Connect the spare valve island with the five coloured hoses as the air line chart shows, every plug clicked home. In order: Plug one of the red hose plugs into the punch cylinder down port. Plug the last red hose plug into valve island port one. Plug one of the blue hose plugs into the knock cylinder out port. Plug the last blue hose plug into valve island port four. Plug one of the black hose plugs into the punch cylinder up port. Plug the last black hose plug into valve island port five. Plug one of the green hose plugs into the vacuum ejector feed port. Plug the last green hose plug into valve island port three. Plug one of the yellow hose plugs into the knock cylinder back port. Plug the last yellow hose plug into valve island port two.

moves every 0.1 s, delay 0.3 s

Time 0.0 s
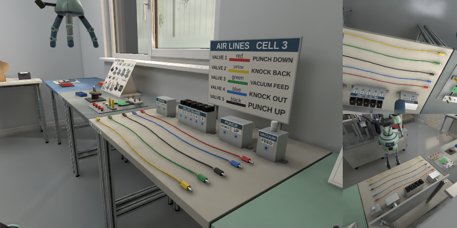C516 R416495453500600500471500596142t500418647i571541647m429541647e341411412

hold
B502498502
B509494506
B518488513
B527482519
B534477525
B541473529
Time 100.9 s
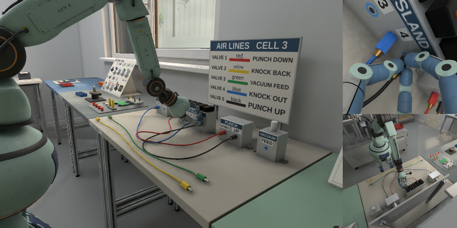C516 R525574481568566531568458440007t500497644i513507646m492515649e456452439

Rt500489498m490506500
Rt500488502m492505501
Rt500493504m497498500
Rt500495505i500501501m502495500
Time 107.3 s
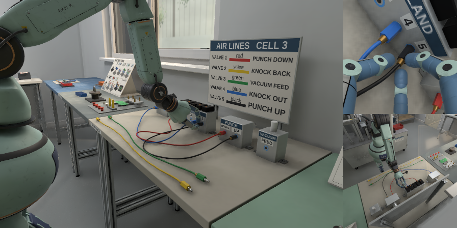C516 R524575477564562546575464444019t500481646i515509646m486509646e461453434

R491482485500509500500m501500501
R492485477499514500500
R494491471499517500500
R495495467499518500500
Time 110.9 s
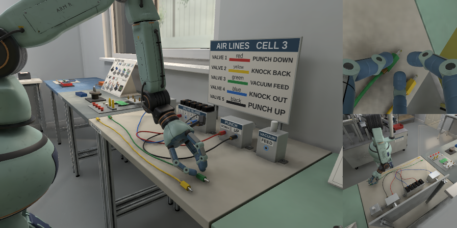C516 R519579391552561440455460420022t500481647i517510646m483510647e468455423

R499500500
hold
hold
hold
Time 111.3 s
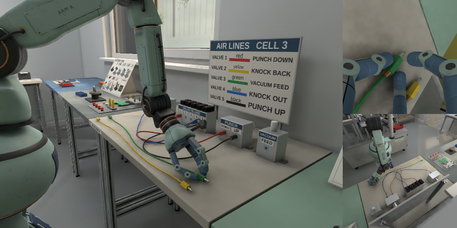C516 R520581391552561441455460420022t500481647i517510646m483510647e470457423

Rt500514497i497498500m511494498
hold
Rt500512498m511494498
Rt500510498m512492496
Rt500514496m512490494
Rt500517494
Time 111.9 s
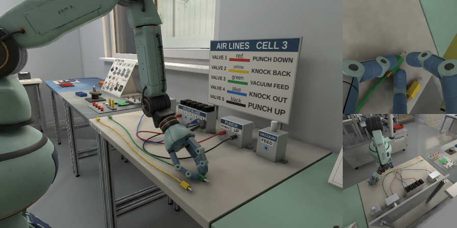C516 R520581391552561441455460420012t500490646i515509646m488508647e470457423

Rt500518491
Rt500517489m511487493
Rt500515487
hold
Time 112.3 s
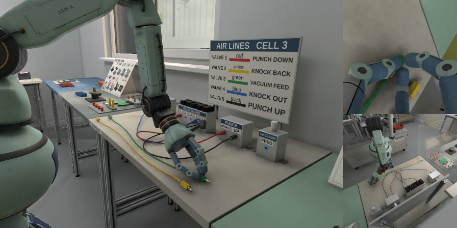C516 R520581391552561441455460420008t500494647i514508646m490511649e470457423

hold
hold
hold
R502493500
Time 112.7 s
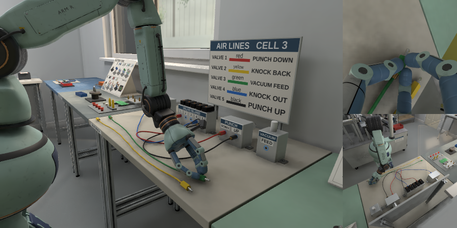C516 R520581391552561441455460420008t500496645i514508646m492514648e470457423

R504486501500498500500
R506480503500492501500
R509476504500486501500
R514479506500483501500
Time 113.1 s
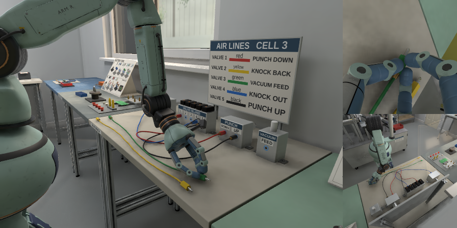C516 R520580391552561441455460420008t500497644i514508646m493515648e469456423

R520486509500482501500
R524491511500482501500
R525495512500482501500
R526497512500482500500
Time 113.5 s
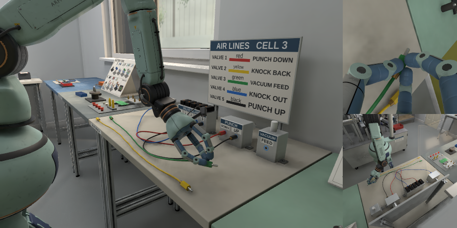C516 R524571393561562451471460413008t500497644i514508646m493515648e465447419

R526499511500482500500
R526500512500481501500
R526500512500481501500
R526501512500482501500
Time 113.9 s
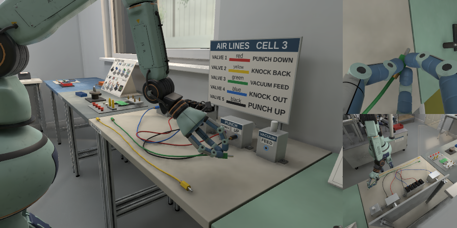C516 R536568399571563468495459409008t500497644i514508646m493515648e465445414

R526503512500482501500
R527503512500482501500
R526504512501482501500
R525507512501481501500
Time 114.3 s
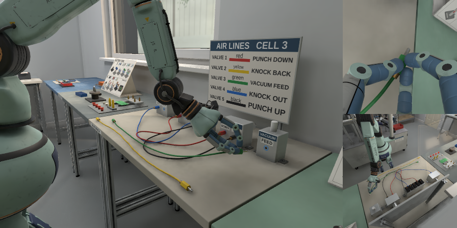C516 R547568405576564488521458412008t500497644i514508646m493515648e468447409

R524509512500481500500
R520509511500482500500
R515508508501483501500
R508505504501489501500
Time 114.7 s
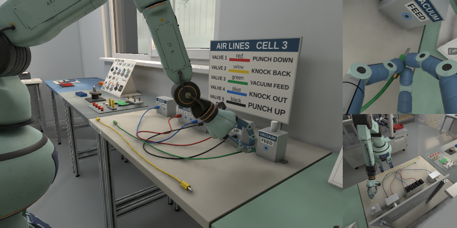C516 R558570410576565509544459421008t500497644i514508646m493515648e472451404

R502502500
hold
hold
R502500502500499500500
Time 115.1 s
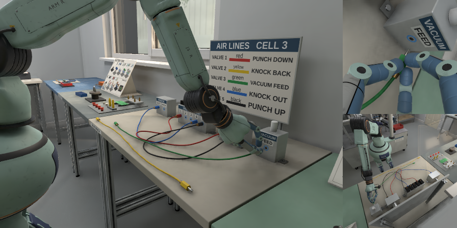C516 R565574414571566525561459433008t500497644i514508646m493515648e476457400

R504500505500498500500
R505500506499498501500
R505501504499498501500
R505501503
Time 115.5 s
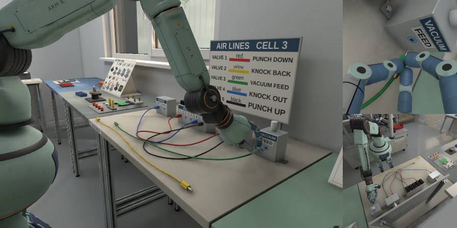C516 R565573415571566526562459433008t500497644i514508646m493515648e476457400

R505500503
R504500504
R504500503
R504500503
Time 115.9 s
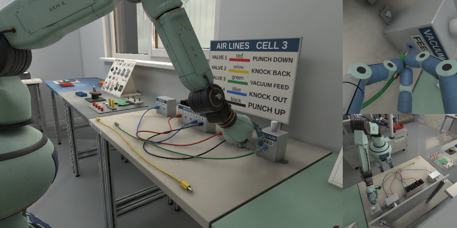C516 R567574417570566527564459435008t500497644i514508646m493515648e477458400

R505500503
R506499504
R506499504
R505500503
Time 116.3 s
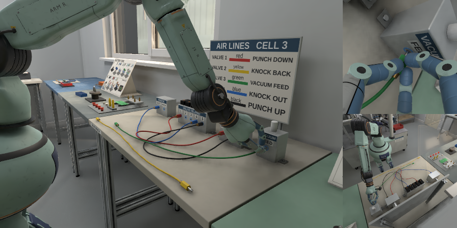C516 R569574418570567527564459435008t500497644i514508646m493515648e477459401

hold
hold
Rt500487500m492505500
Rt500490498m492505499
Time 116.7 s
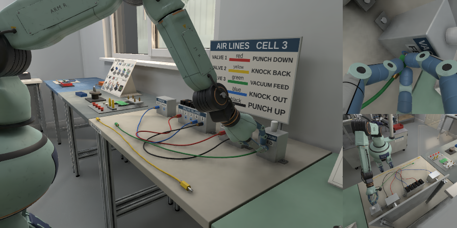C516 R570574419569567527564459435008t500497644i514508646m493515648e477460402

Rt500489498
Rt500488501m493503500
Rt500494503i500500501m499499501
Rt500497504m501498501
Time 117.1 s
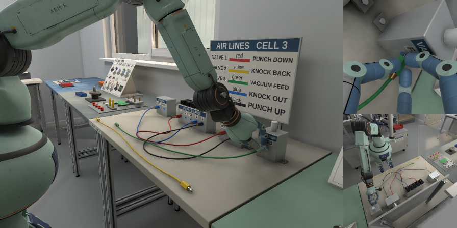C516 R571573419570566527564459435014t500490643i514508646m489516648e477460402

Rm502496500
Rm501497500
Rm500497500
Rm498497499
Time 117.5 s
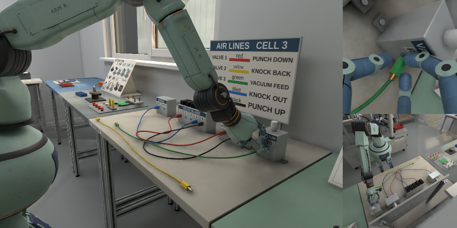C516 R571574419570566527564459435023t500481645i513508647m485518648e477460402

Rm498497499
Rm498497499
Rm497496499
R499501499501499500500m497495499
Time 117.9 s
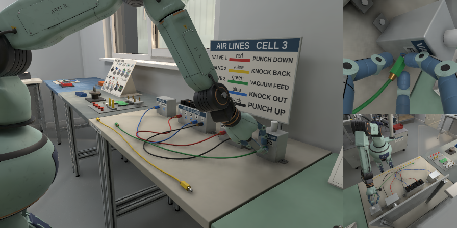C516 R571574419570566527564459435020t500481646i513508647m485515648e477460402

R497502495503494499500m497494499
R494503490506490499500m499494500
R492503489507488499500m500496500
R493503490506489499500m502500501
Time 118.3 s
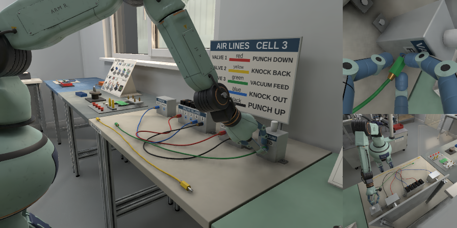C516 R571574419570566528565459436021t500481646i513508647m483512647e477460401

R496501494504493500500m501503500
R499501498t500500501
hold
hold
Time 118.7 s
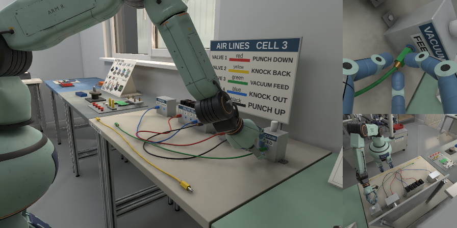C516 R568575415565562544574463443020t500481646i513508647m482508647e479463393

Rt500511500m510494500
hold
Rm510494500
hold
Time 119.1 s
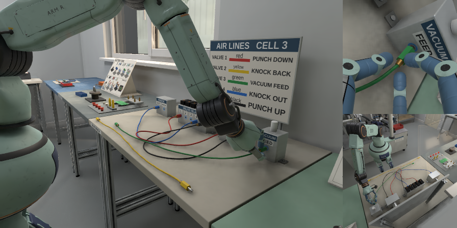C516 R567575415564562546575464444020t500481647i513508647m482510647e480463392

Rt500504499m507496498
Rt500506498m510494496
Rt500508496m513493493
Rt500509495m514491491
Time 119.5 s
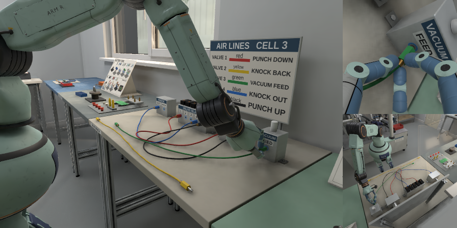C516 R567575415564562546575464444009t500490648i513508647m490506648e480463392

Rt500510494m515491490
Rt500511493m515490489
hold
hold
R503499500
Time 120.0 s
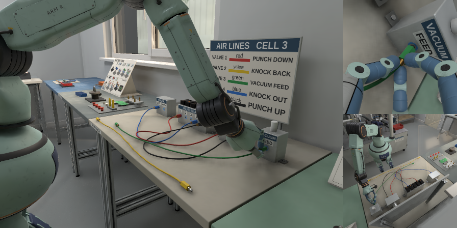C516 R567575414564562546575464444007t500491647i513508647m491506648e480463392

R505498500
R506498502
R507498504t500500501m503497499
R508499505t500501502m504496499
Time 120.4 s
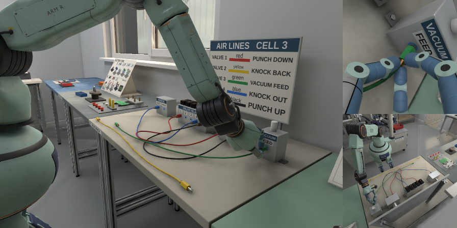C516 R567575414564562546575464444006t500492646i513508647m492506647e480463392

R509499506t500503502m506494499
R508501507t500507499m511494496
R509499506t500512496m514493494
R511499507t500516491m516494491
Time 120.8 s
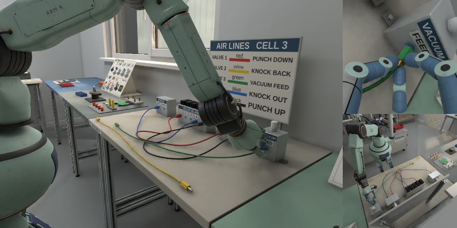C516 R569574415564562546575464444010t500488648i513508647m489505648e480463392

R512499508
hold
Rt500506496m503497497
R509499505t500509494m505496495
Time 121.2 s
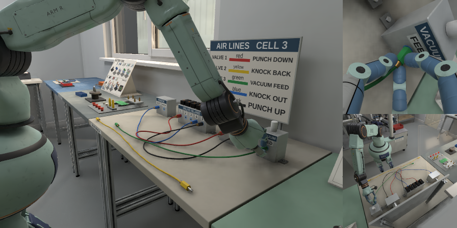C516 R570574416563562546575465445009t500488650i513508647m491505649e480464393

Rt500512493m507495494
Rt500516491m511494493
R504498502t500519491m514493493
R501498500t500522490m515493494
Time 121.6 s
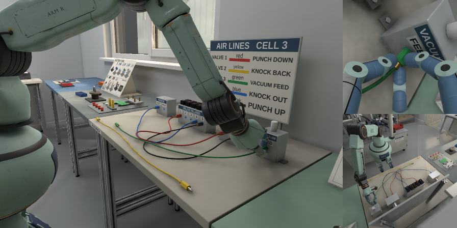C516 R570575416563562546576465445010t500488648i513508647m490505647e480465393

R498499498
R496498496
hold
hold
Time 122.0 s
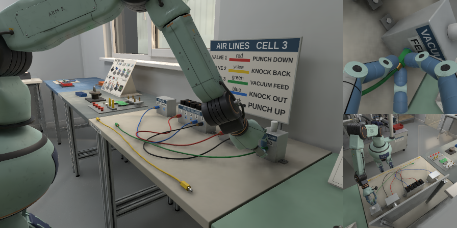C516 R570575416563562546576465445008t500491647i513508647m491508647e480464393

R500499497
hold
Rt500490501m497498498
Rt500483500i503502499m492500497
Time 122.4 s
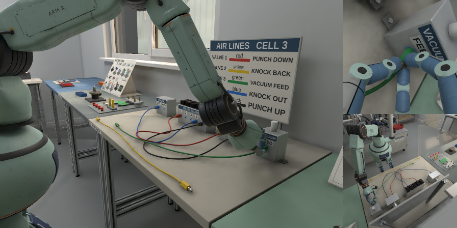C516 R569575416563562547575464445007t500495646i513508647m491511649e480464393

R499499496t500481500m490500497
R497499497t500488500m491500499
R496498498t500499500i502501500m496500500
R496495498t500504501m500499501
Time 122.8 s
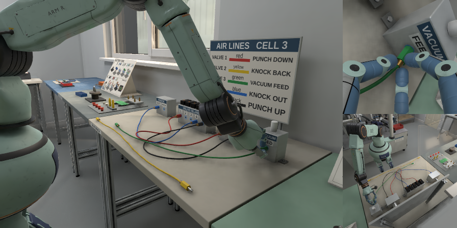C516 R569574415564562546575464444015t500484646i514508647m488509646e480464392

R494492497t500504500
R489487498500497500500
R483482501500493500500t500501500m501500500
R472485509500490500500
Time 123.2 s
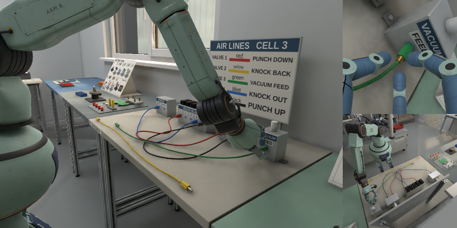C516 R567573414564562546575464444024t500479647i516509646m482510646e479462392

R463490518500488500500
R459495523500487500500
R458498526500486500500
R458500527500486500500
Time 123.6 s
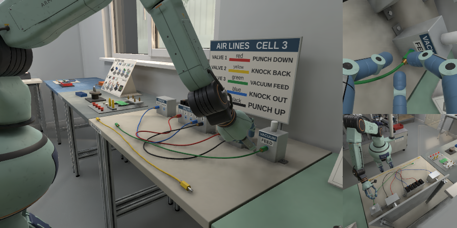C516 R557567416559561553580464453022t500481647i517509646m483509647e475455391

R458500527501486500500
R458500527501486500500
R458501527500486500500
R458501527500486500500
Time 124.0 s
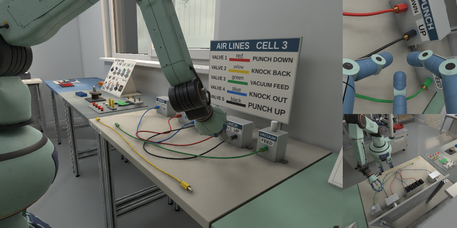C516 R539566428548561563588463470022t500481647i517509646m483509647e471449394

R459500527500486500500
R458500527500486500500
R458500527500486500500
R459500527500486500500
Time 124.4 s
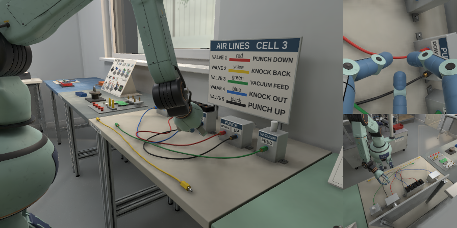C516 R520566439535561571592462488022t500481647i517509646m483509647e469446398

R459500527500487500500
R459500526501487500500
R459500526501486500500
R459500527500486500500
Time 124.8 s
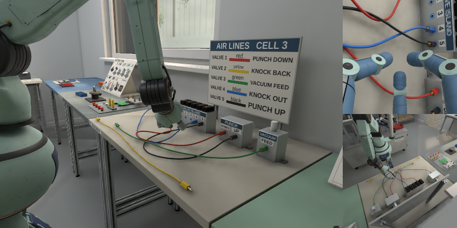C516 R501566451520561576592462507022t500481647i517509646m483509647e466443404

R459500527500487500500
R458500527500487500500
R458500526500487501500
R459500526500486500500
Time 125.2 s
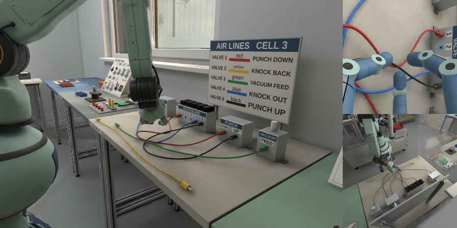C516 R482566463505561579589461525022t500481647i517509646m483509647e463442412

R459501526500486500500
R459504527500486500500
R460507526500487500500
R464512523500487500500
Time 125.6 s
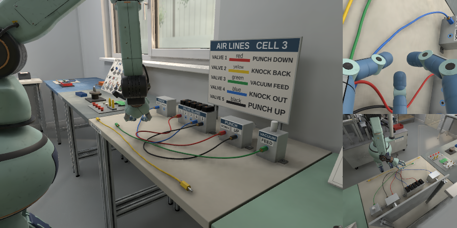C516 R464566475489561578582461542022t500481647i517509646m483509647e459441421

R468516520500487500500
R477515515501487500500
R484512510500487500500
R493506504500492500500
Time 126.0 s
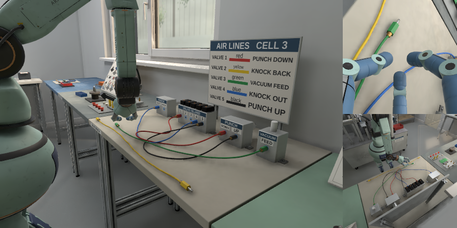C516 R446570485474562574572461557022t500481647i517509646m483509647e455443432

R498501501
hold
R500500500
R500501501
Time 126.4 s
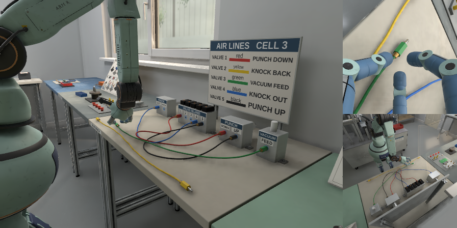C516 R440574489464562570563461567022t500481647i517509646m483509647e455449438

R498502508500499500500
R496504516
R495505520500499500500
R495506520500498500500
R496509516
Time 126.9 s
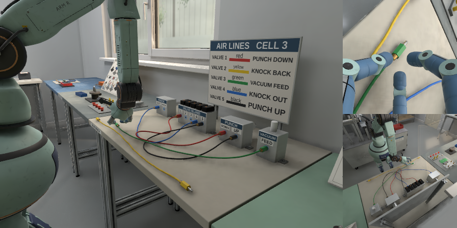C516 R439575491463561570562461568022t500481647i517509646m483509647e455449439

R497512511500499500500
R498511506
R499509502
R500505501
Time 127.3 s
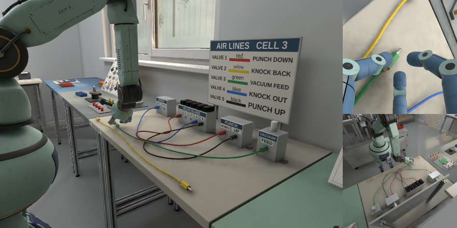C516 R437578499462562569561461569022t500481647i517509646m483509647e453452444

hold
hold
hold
Rt500515498i497498501m511494499
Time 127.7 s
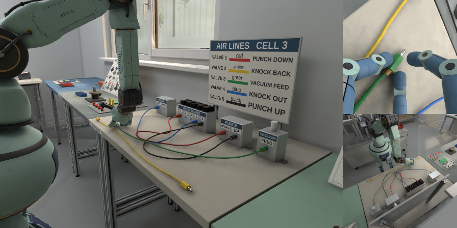C516 R437581500461561569561461569022t500481647i517509646m483509647e453456447

hold
Ri497498500m511494498
Rt500512496m513491494
Rt500514494m513488493
Rt500517492
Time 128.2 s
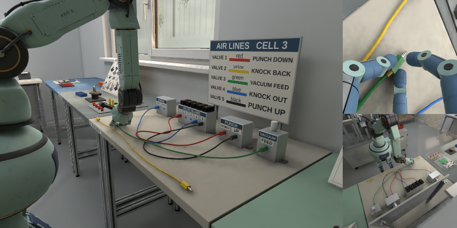C516 R437581500461561569561461569012t500489647i515509647m488508647e453456447

Rt500517489
Rt500517488
Rt500515487
hold
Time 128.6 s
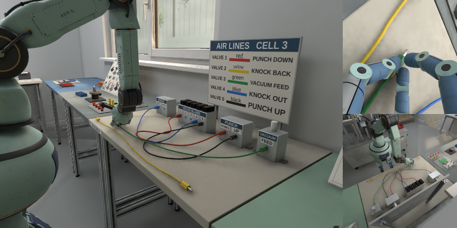C516 R437581500462561569561461569008t500494647i513508647m491511649e453456447

hold
hold
R501493500
R503485499500501500500
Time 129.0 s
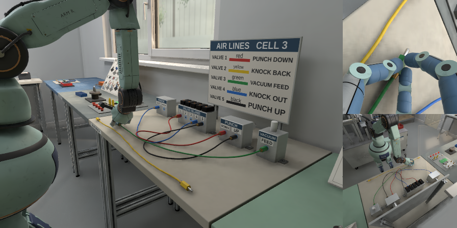C516 R437581500462561569561461569008t500496644i513507647m493514648e453456447

R506478498500507500500
R509475498500515500500
R515478497500518499500
R522484496499518500500
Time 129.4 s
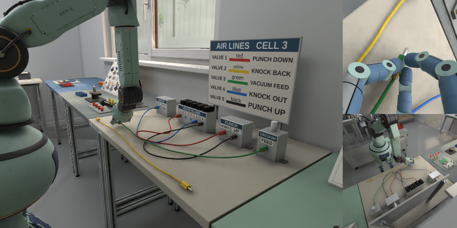C516 R437578500462561569561461569008t500496644i513507647m493514648e452453445

R527490495499519500500
R529494494500519499500
R529497494500519499500
R529499495500519500500
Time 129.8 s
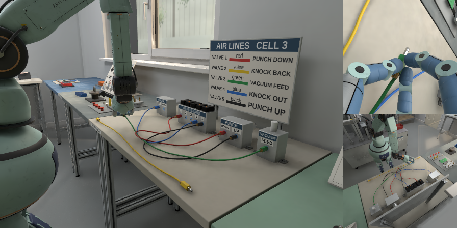C516 R445569499480562576576461552007t500496643i513507647m493514648e448444440

R528500495500519500500
R529500494499519499500
R529500495499519499500
R529500495500519499500
